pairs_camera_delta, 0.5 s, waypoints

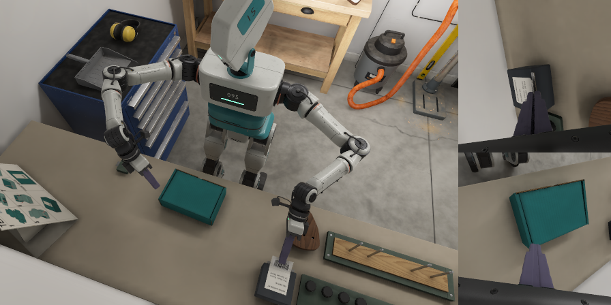R -284 124 1096, 32 68 66, 65 35 -67, 0. L 190 379 1010, -24 94 23, 19 -19 96, 2. Base. Camera 1151, 3 -52 -85

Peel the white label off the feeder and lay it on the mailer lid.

R: position x=+0 y=+1 z=+0 rotation rx=+0.1 ry=+0.0 rz=+0.0 | L: position x=+1 y=+1 z=+3 rotation rx=+1.5 ry=+0.6 rz=-0.3 grip=-2 | base forward=+0 left=+0 turn_left=+0.0
